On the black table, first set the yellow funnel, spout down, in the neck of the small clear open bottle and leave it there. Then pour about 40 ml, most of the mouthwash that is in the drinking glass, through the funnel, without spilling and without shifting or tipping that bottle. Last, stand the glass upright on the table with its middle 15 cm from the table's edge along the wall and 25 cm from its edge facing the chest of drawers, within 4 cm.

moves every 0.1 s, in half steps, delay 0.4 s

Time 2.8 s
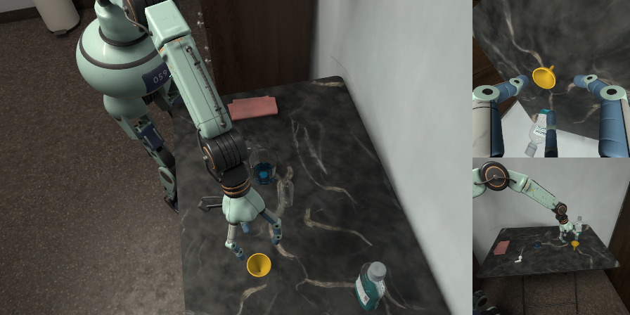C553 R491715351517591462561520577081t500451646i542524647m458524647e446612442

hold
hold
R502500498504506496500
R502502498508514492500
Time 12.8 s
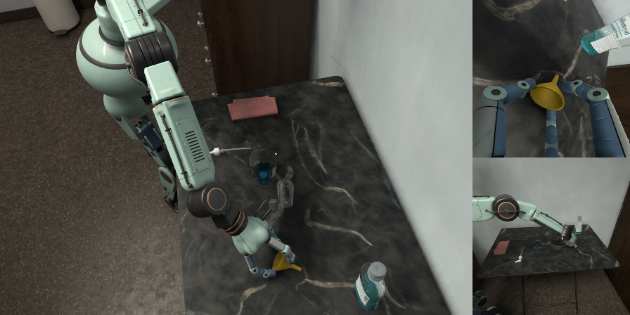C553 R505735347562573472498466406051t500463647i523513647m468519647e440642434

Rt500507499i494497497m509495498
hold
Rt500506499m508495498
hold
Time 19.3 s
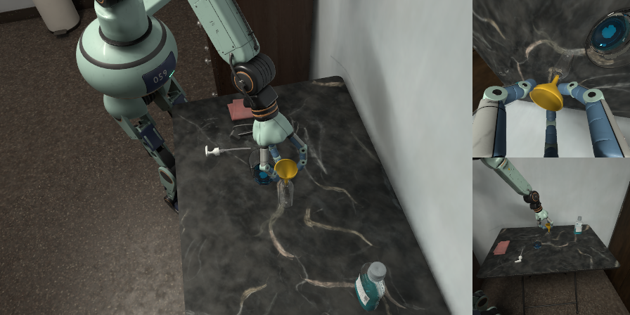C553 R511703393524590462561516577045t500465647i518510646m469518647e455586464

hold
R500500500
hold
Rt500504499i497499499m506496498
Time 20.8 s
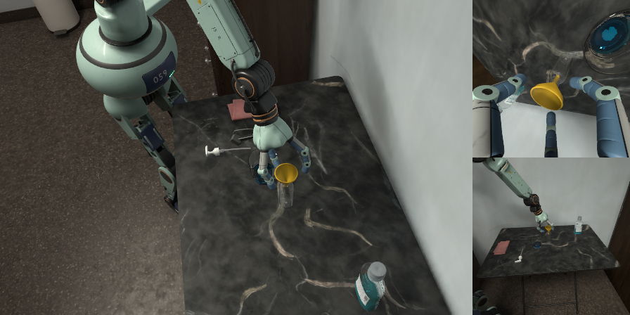C553 R511706394524590462561516577091t500443647i542524648m451528648e456588463

R467472548523490517500
R465498554527488519500
R465520554527488519500
R472542543527488519500
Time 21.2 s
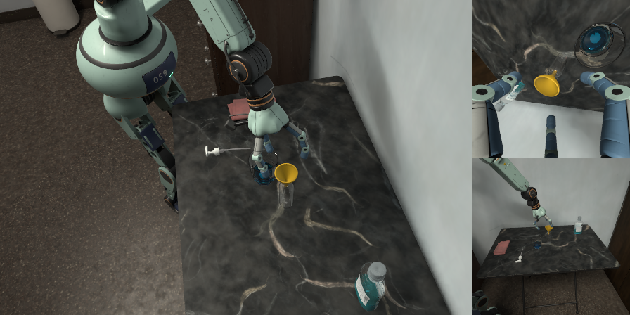C553 R508696399521592467559515579103t500440646i552530647m448530647e452580467

R480554529525490519500
R491550516519492515500
R498538506513494511500
R498520500508496506500
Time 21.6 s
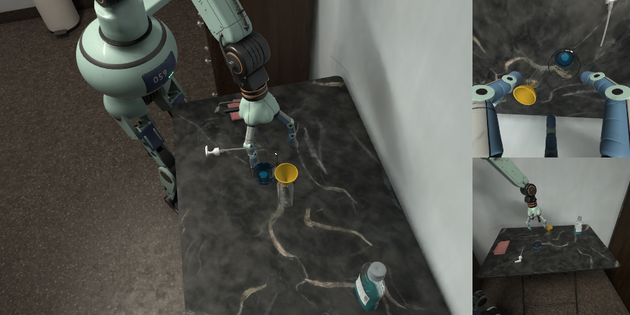C553 R500697411510599486550507586104t500440646i552530647m448530647e450577469

hold
hold
hold
hold
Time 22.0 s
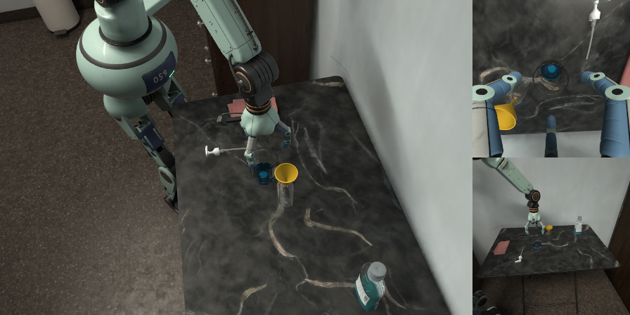C553 R498707414500600500545500589104t500440646i552530647m448530647e454585464

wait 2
R502522500t500505500i497498500m503498500
R504546498t500508500i492496500m508496500
R504566498t500503500i498499500m502499500
R502576498t500505500i495497500m506497500
R500568500t500498500i502501500m498501500
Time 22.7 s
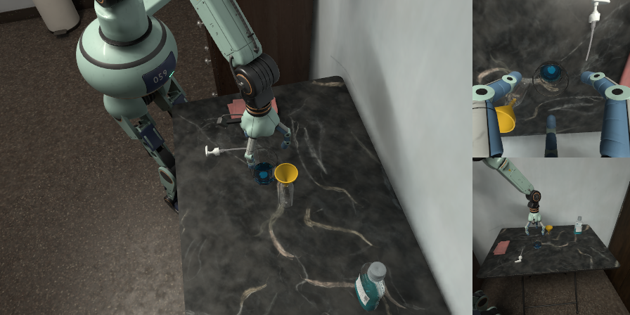C553 R498707414500600500544500590104t500440646i552530647m448530647e455586463

R500546500
R500524500
hold
hold
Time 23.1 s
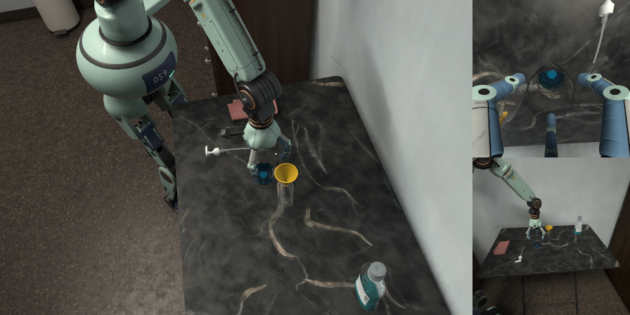C553 R499720414499600500544500590093t500446646i547528647m453527647e459595460

hold
hold
Rt500505500i496497500m504498500
hold
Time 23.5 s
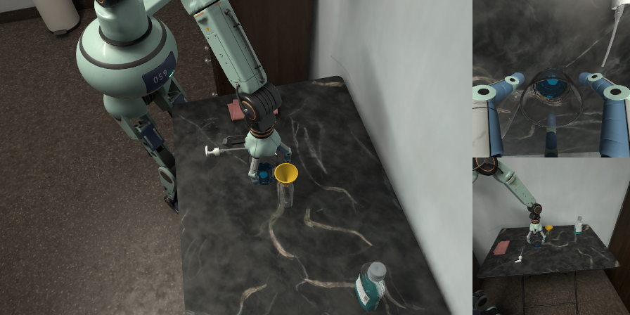C553 R499727414500600500544500590096t500444646i548528647m452528647e460599458

Rt500505500i496497500m504498500
Rt500505500i496498500m504497500
Ri496498500m504497500
Rt500505500i496498500m504497500
Rt500505500i496498500m504498500
Rt500505500i496498500m505498500
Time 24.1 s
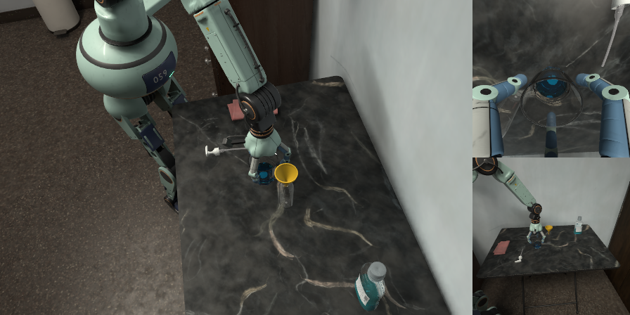C553 R499726414500600500545500590087t500449646i545526647m455526647e460599458

Rt500499500i496498500m505498500
Rt500499500i500500499m504498500
Rt500501500i499499500m501499500
Rt500508499i492495499m507496499
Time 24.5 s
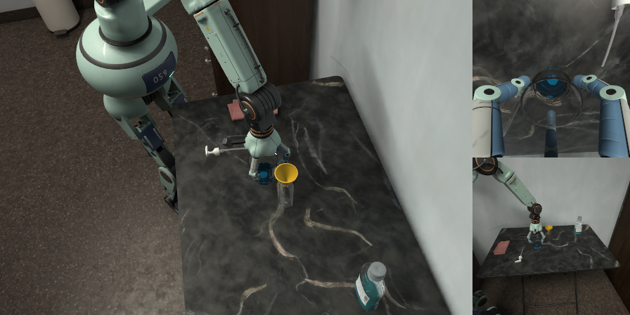C553 R499726414500600500545500590078t500454646i541524647m459523647e460599458

Rt500513498i485491497m514492497
Rt500515497i481489496m518490495
hold
R500500500
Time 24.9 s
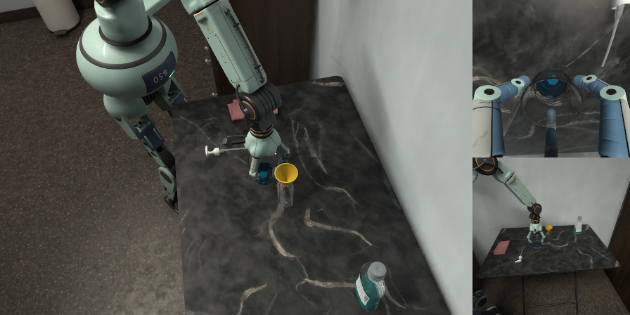C553 R499726414500600500545500590075t500454647i541524646m462522647e460599458

hold
hold
R500480500
R500458500498500500500
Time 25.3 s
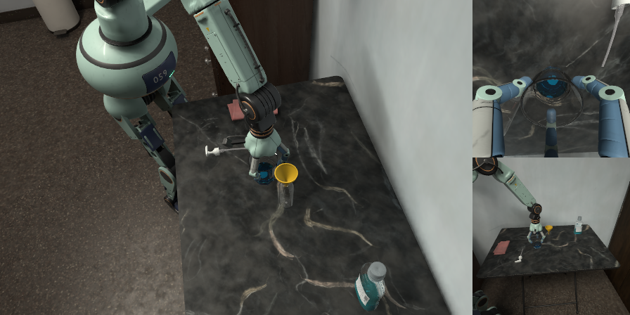C553 R499727414500600500545500590071t500456646i539523646m463521646e460599458

R500436502490500505500
R500418502481500511500
R502404502475500515500
R502396500471502516500
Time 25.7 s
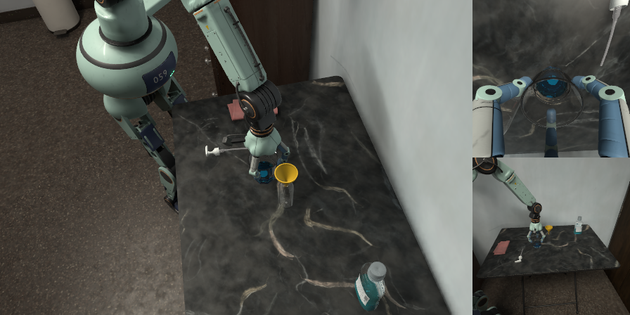C553 R499724414500600500545500590071t500456646i539523646m463521646e460598459

R505396488471502516500
R506406468471502518500
R509428438471502518500
R512454417471500516500
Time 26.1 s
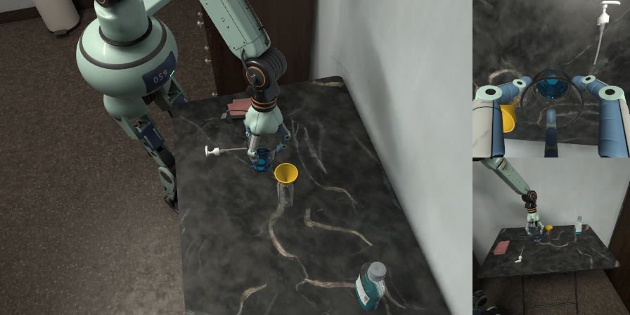C553 R499705414491598485544517588071t500456646i539523646m463521646e458586466

R511482404469500516500
R511500398469500518500
R516510397469500518500
R517518405469502516500
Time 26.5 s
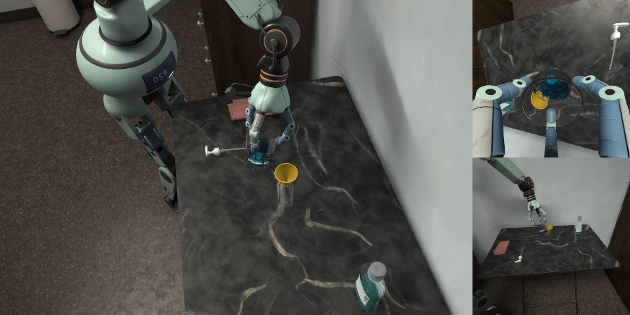C553 R500687403479591465541541581071t500456646i539523646m463521646e457580473

R525532449473500515500
R532542494475500513500
R529534520481500509500
R519526525488498505500
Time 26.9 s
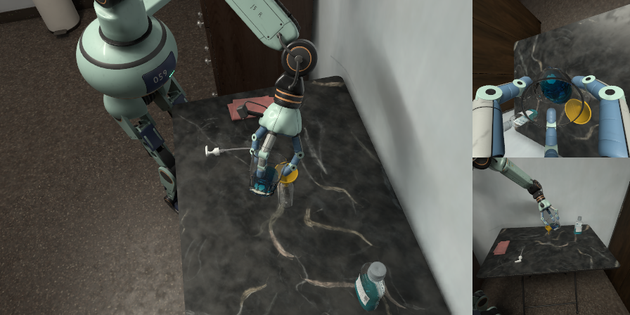C553 R502687381467578446535563570071t500457646i539523646m463521646e464594467

R507512516492498504500
hold
R500500502500500500500
hold
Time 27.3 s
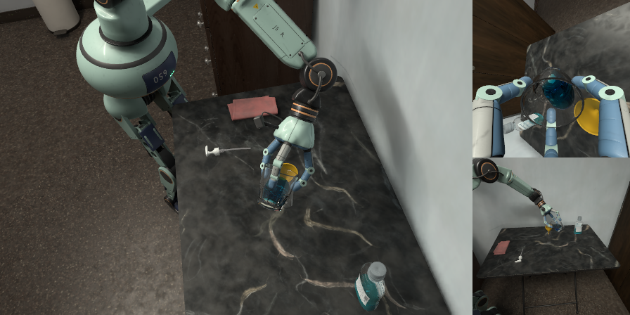C553 R508694379461566436530575559071t500457646i539523646m463521646e471608466

hold
hold
hold
hold
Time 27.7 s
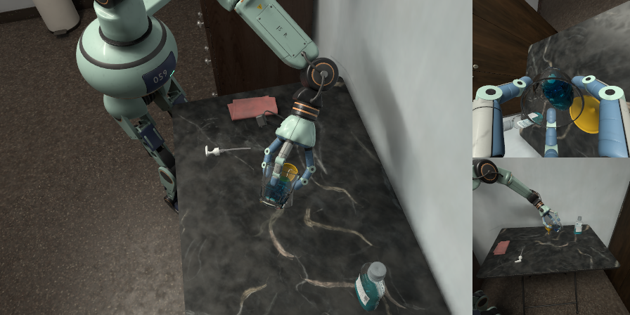C553 R508695381461564434528577557071t500457646i539523646m464521646e473609467

hold
hold
hold
hold
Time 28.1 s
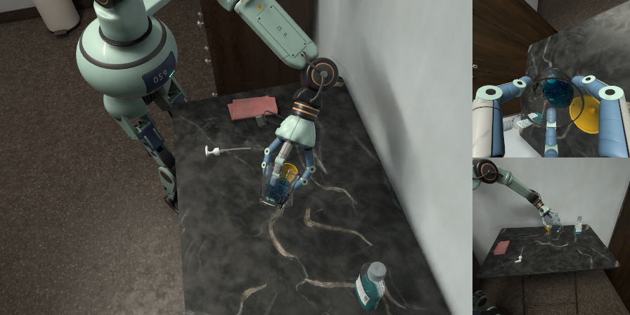C553 R508695381461564434528577558071t500457646i539523646m464521646e473609467

R500500502494500502500
R500500502490498503500
R500500504486498505500
R500498506484498507500
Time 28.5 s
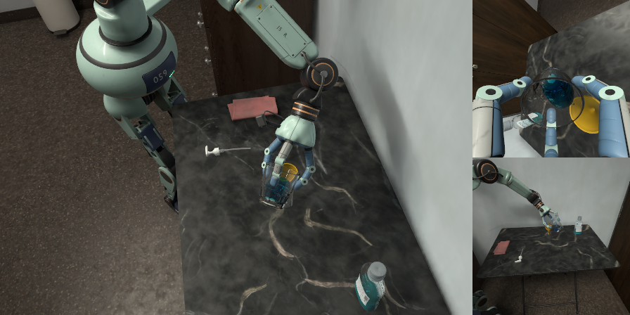C553 R508695381461564434528577558071t500457646i539523646m464521646e473609467

R500500506483500509500m517492496
R502500506483500509500
R502498504486500507500
R500498504490500505500
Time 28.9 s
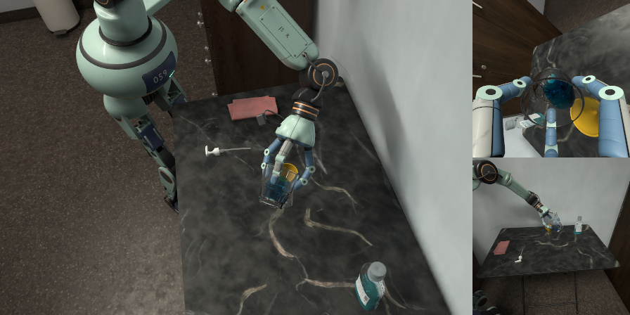C553 R508695381460557429526582551071t500457646i539523646m464521646e474610468

R500500502492500504500
R500500502494500502500
R500498502496500502500
hold
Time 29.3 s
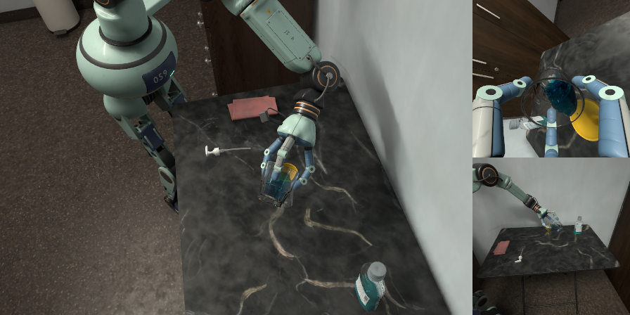C553 R508695382457547423521588542071t500457646i539523646m464522646e476613469

R502498500496500502500
R502500500
R500500502498500502500
R500498502496500502500
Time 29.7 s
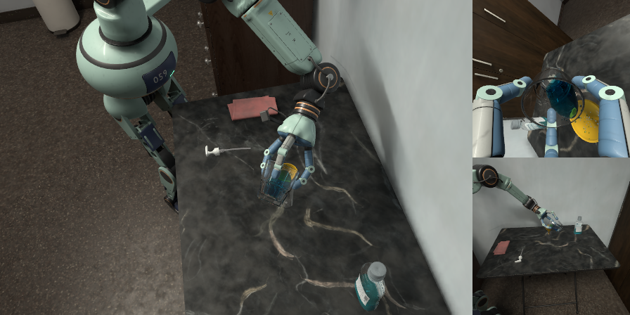C553 R508695382456544421519590539071t500457646i539523646m464522646e477615470

R500498502496500502500
R500500502496500502500
hold
R500500500498500502500
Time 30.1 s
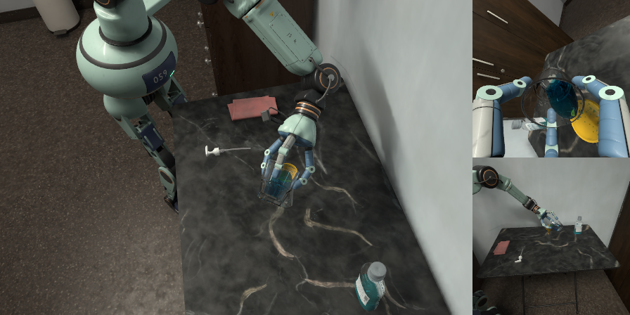C553 R508694382456542420518591537071t500457646i539523646m464522646e477616470

R500498500496500502500
R502498502496500502500
hold
R500498502496500502500
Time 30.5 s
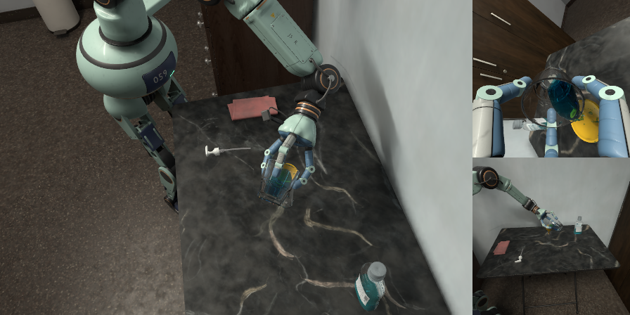C553 R508695382455539420518592535071t500457646i539523646m464522646e478616470

hold
R500500502496500502500
hold
R502500500498500502500
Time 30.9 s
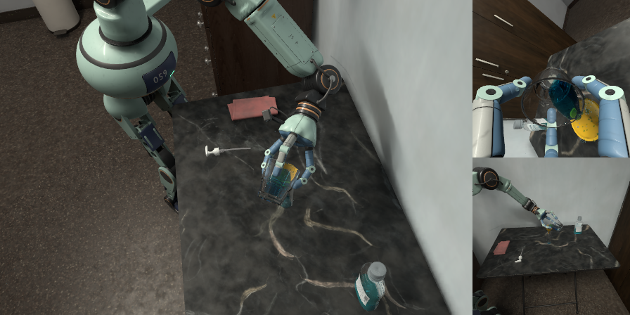C553 R508694383455537419517593533071t500457646i539523646m464522646e478617471

R502498500496500502500
R500500502496500502500m516490496
R500498502496500502500
hold
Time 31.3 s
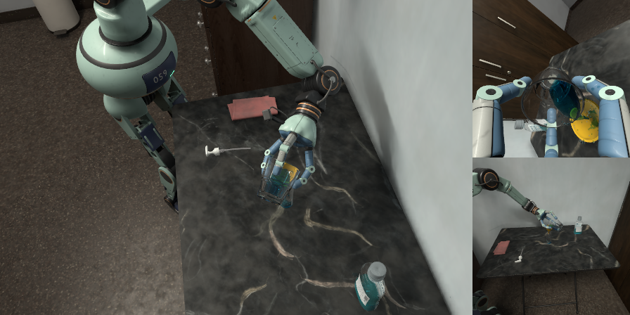C553 R508694383455535418516594531071t500457646i539523646m464522646e479618471

R502498502498500502500
R502500502496500502500
R500500502496500502500
hold
